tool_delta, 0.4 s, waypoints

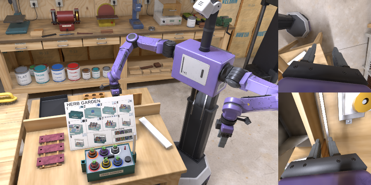R -122 1045 1300, 6 97 -22, -24 23 94, 28. L 433 839 789, 0 100 0, -23 0 -97, 54. Base. Camera 1152, 2 59 81, 100 -4 0

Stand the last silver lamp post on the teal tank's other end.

R497521588498501500500 L500500500 B500500500
